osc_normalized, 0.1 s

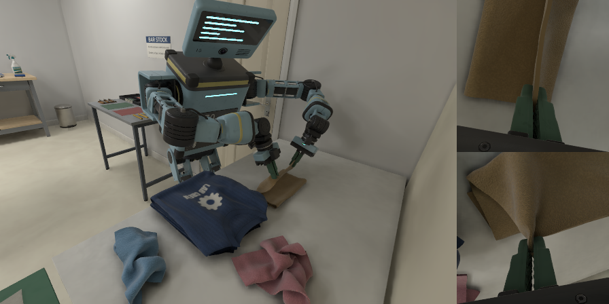R 476 43 907, 36 24 -90, -19 97 17, 5. L 432 224 885, -17 -38 -91, -95 -20 26, 3. Base. Camera 939 -571 1353, -71 56 -43, 61 79 4

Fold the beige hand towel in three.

[0.044, 0.009, -0.060, -0.011, 0.026, 0.005, 1.00, 0.034, 0.010, -0.054, -0.004, 0.044, -0.001, 1.00, 0.000, 0.000, 0.000]
